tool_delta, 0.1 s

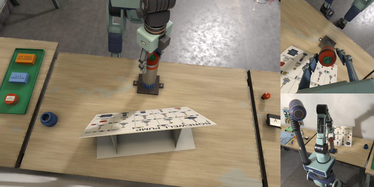R 47 585 387, 0 100 1, 69 0 72, 72. Base. Camera 784, 1 92 40, 100 -1 0

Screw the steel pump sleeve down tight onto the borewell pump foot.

R500500500500500465500 B500500500
